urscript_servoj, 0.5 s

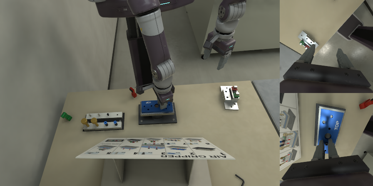R joints -25 64 27 65 0 24 -78, 461 2 91, -1 -1 -100, -97 -23 1, 16. L joints 12 40 20 121 -6 -2 107, 344 249 190, 1 0 -100, -92 -39 -1, 72. Torso joints 943. Base. Camera 837 -75 719, -59 -2 -81, 11 99 -10
servoj([-0.4449, 1.1182, 0.4717, 1.1306, -0.0056, 0.4261, -1.3539]) # right
rq_move(211) # right
servoj([0.2091, 0.7068, 0.3441, 2.1178, -0.1017, -0.0371, 1.8689]) # left
rq_move(60) # left
set_torso([0.943])
set_base([0.000, 0.000, 0.0000])

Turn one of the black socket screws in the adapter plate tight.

servoj([-0.4471, 1.1161, 0.4727, 1.1338, -0.0132, 0.4198, -2.4518]) # right
set_base([0.000, 0.000, 0.0005])
